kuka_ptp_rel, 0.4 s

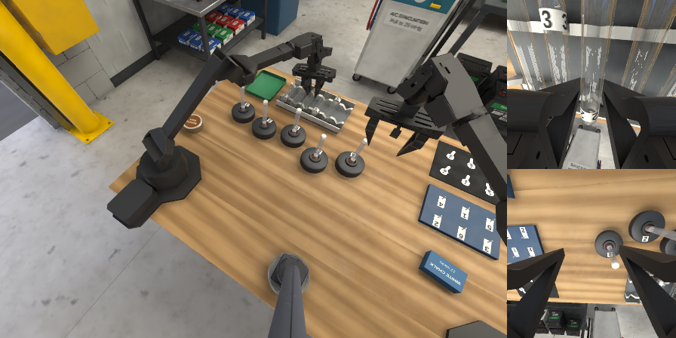R joints 55 41 32 0 112 54, 356 -52 1049, -4 -7 -100, -1 100 -7, 66. L joints 21 53 41 11 80 19, 607 223 895, 5 -21 -98, 2 98 -21, 20. Camera -103 37 1503, 43 28 -86, 54 -84 0

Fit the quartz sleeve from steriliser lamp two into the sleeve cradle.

L: PTP_REL {A1 -0.02, A2 0.29, A3 0.99, A4 0.01, A5 -1.95, A6 -0.34}
L: GRIP(16.9)
